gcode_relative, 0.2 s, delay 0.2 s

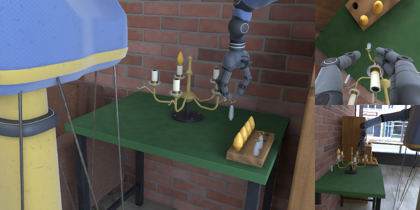R 666 -329 174, 13 2 -99, -80 59 -10, 41, tips 0 -32 176, 15 32 178, -15 32 178. Base. Camera -544 -728 520, 80 51 -32, 54 -84 2

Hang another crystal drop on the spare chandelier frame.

G91 G1 X-29.1 Y-32.1 Z-5.5 A-1.8 B1.4 C17.0 S37.8
M100 (thumb) 0.0 -1.3 -0.2
M100 (index) 0.0 -1.0 -0.2
